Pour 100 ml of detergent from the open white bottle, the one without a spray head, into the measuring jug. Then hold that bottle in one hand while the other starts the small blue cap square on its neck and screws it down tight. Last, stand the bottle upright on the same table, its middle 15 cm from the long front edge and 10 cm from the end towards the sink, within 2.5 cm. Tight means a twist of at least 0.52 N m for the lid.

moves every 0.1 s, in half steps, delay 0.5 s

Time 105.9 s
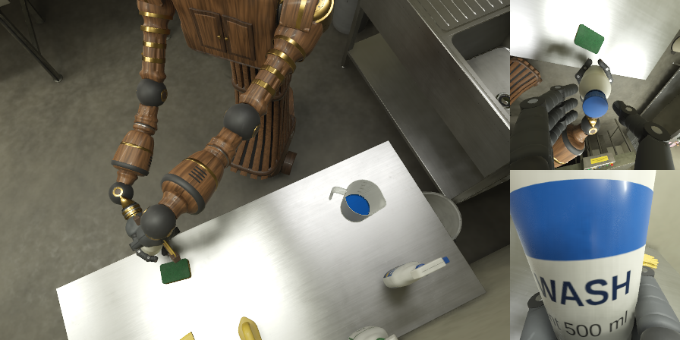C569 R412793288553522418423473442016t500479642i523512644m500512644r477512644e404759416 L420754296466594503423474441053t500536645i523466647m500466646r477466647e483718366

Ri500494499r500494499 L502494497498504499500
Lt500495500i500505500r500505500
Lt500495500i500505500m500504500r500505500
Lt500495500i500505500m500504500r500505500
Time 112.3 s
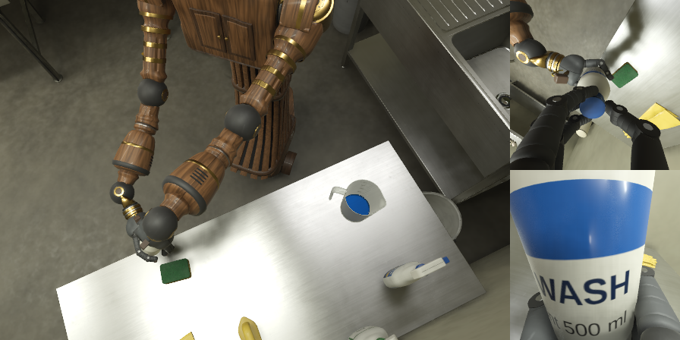C569 R412793288552521417422473444016t500479643i523513644m500512644r477511644e405760416 L421754295466594503574529439031t500521644i523496646m500473646r477490645e484718365

L502496501494510501500
L502496501490520501500t500480492i500505498m500519494r500509496
L500498500490524501500
L500498500492522502500
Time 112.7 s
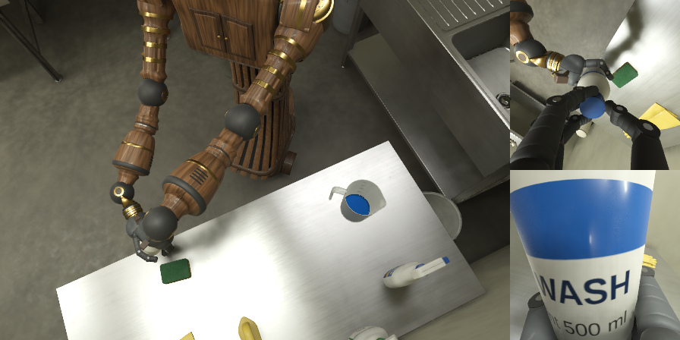C569 R412793288552521417422473444016t500479643i523513644m500512644r477511644e405760416 L421754295466594503574529439031t500521644i523496646m500473646r477490645e484718365

L500496500494514501500
Li500506498m500520494r500507497
hold
hold
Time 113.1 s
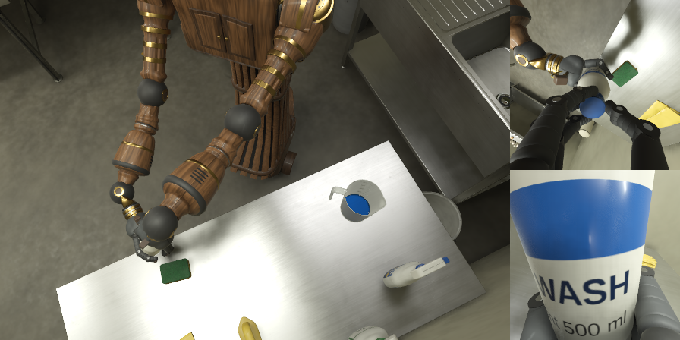C569 R412793288552521417422473444016t500479643i523512644m500512644r477511644e405760416 L421754295466594503568527432031t500521644i523495646m500473646r477491645e484718365

L502496501494512501500
L502496501493520500500
L502498501491522499500
L502496501490522501500
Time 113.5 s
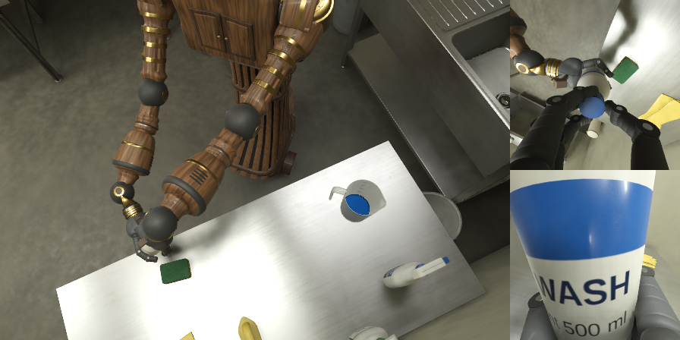C569 R412793288552521417422473444016t500479643i523513644m500512644r477511644e405760416 L421754295466594503564526427031t500521644i523496646m500472646r477492644e484718365

L501496503494516501500i500506497m500522493r500504498
Lt500479492i500509496m500523493r500504498
L500496500
hold
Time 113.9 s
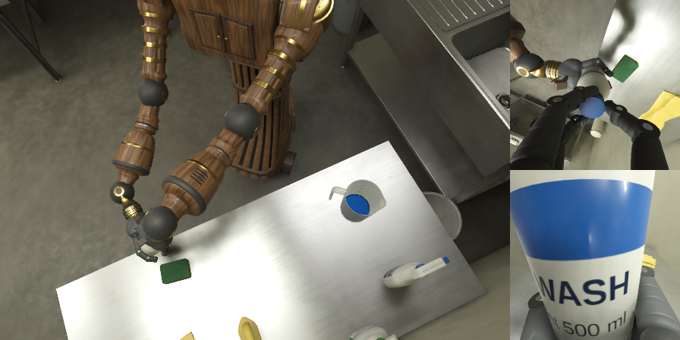C569 R412793288552521417422473444016t500479643i523512644m500512644r477511644e405760417 L421754295466594503558523422031t500521644i523496646m500472646r477493644e483718365

hold
L502498501494510501500
L502498501492518502500i500511495m500523492r500502498
L502496501492522502500
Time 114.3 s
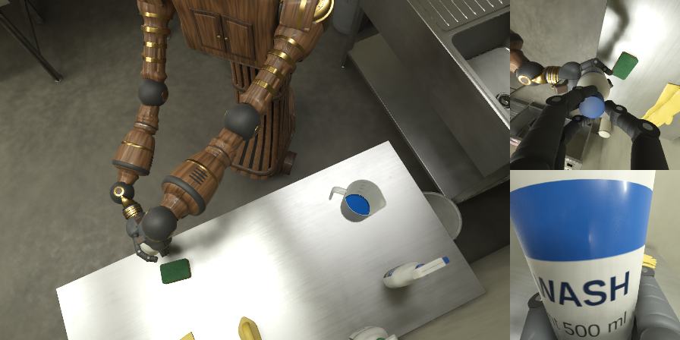C569 R412793288552521417422472444016t500479643i523512644m500512644r477512644e405760416 L420754295466594503551521417031t500521644i523494647m500472646r477494644e483717365

L500496500492522502500i500510496r500501500
L500496500494514501500
Li500515494r500498501
L502498501497504501500
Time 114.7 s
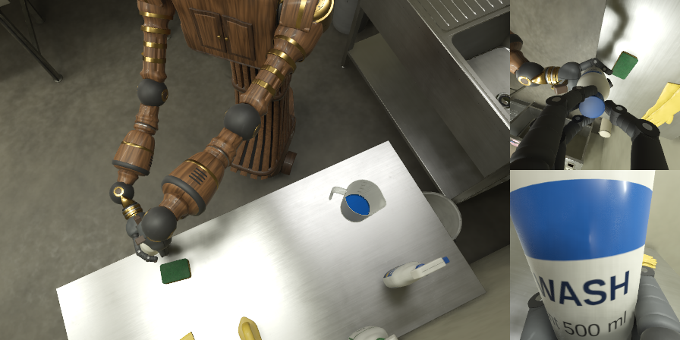C569 R412793288552522418422472443016t500479643i523512644m500512644r477512644e405760416 L420754295466594503548520415031t500521644i523494647m500472646r477495644e483718365

Li500516493
hold
L500496500497504501500
L499498502494512501500
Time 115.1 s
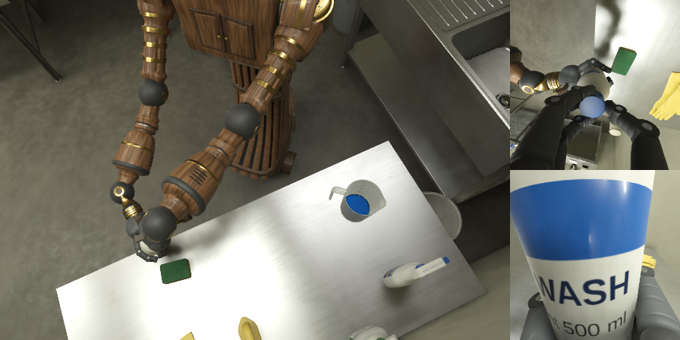C569 R412793288552521417422472444016t500479643i523512644m500512644r477512644e405760416 L420754295466594503539517409031t500521644i523492648m500473646r477497644e483717365

L501498503492518502500
L502498501492522502500i500517492r500496501
L500498500493522500500
L500496500494516501500
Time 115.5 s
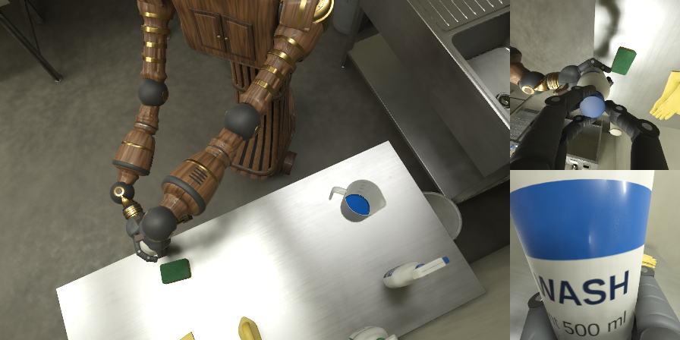C569 R412793288552522417422472444016t500479643i523512644m500512644r477512644e405760416 L421754295466594503538517409031t500521644i523492648m500473646r477496644e483717365

Li500518491r500495502
hold
L502498501497504501500
Li500519491r500494503
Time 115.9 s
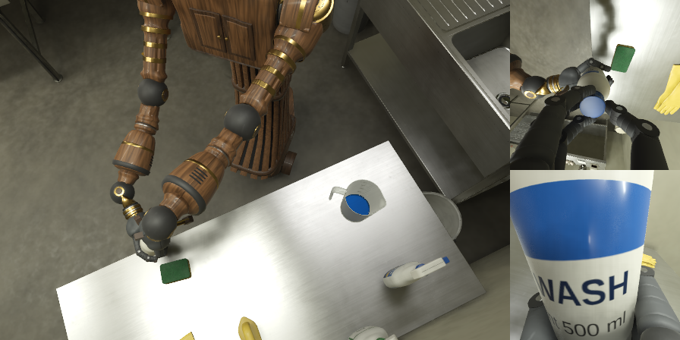C569 R412793288552521417422472444016t500479643i523512644m500512644r477512644e405760417 L420754295466594503528513405031t500521644i523492648m500473646r477497643e483717365

hold
L500498500497506501500
L500498500494512501500
L501498503492520502500
